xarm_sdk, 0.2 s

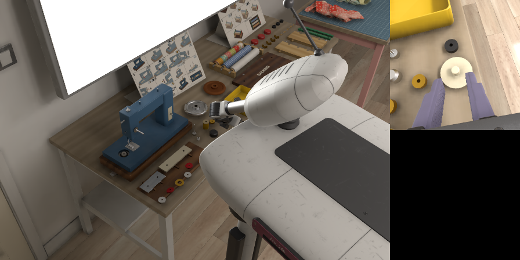R 743 -419 67, 17 -64 -74, -97 -25 -1, 28. Base. Camera -244 585 1266, 59 -46 -66, -62 -79 0
arm.set_servo_cartesian([742.7, -418.7, 67.1, -179.6, -41.9, -75.6])
arm.set_gripper_position(216)
base.move(0.0, 0.0, 0.0)

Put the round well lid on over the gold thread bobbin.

arm.set_servo_cartesian([746.4, -431.0, 53.6, -179.6, -41.9, -75.5])
base.move(0.0, 0.2, 0.0)
